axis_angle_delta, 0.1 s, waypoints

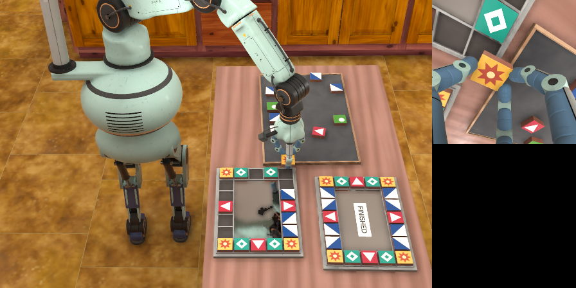R -368 -507 819, 3 0 -100, 100 -2 3, 33, tips 0 -44 147, 13 8 146, -12 8 147. Base. Camera -1670 -380 2104, 72 5 -69, 3 -100 -4

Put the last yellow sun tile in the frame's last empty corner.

position: -1.1 0.6 -0.6; rotation: 0.07 0.20 -0.98 2.5; gripper: 1.9; thumb: 0.0 0.8 -0.1; index: -0.2 -0.5 -0.2; middle: 0.2 -0.5 -0.2
base: -0.1 0.0 0.0
